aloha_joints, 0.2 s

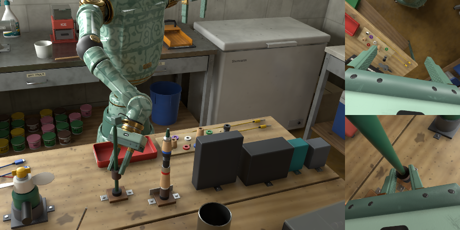R joints 88 47 -113 49 75 -74 -61, 590 -618 108, 18 -68 -71, -97 -26 0, 28. L joints 131 7 -93 82 164 -118 115, 412 -18 431, 0 0 -100, 0 100 0, 110. Torso joints 357. Base. Camera 1258 -1224 827, -53 69 -50, 77 63 5
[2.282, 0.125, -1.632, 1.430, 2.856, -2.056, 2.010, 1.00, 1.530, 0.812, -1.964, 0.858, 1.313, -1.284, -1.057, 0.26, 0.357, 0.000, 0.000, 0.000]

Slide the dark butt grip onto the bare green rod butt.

[2.282, 0.126, -1.632, 1.431, 2.857, -2.056, 2.010, 1.00, 1.426, 0.741, -1.953, 0.725, 1.286, -1.179, -1.081, 0.00, 0.357, 0.000, 0.000, 0.000]
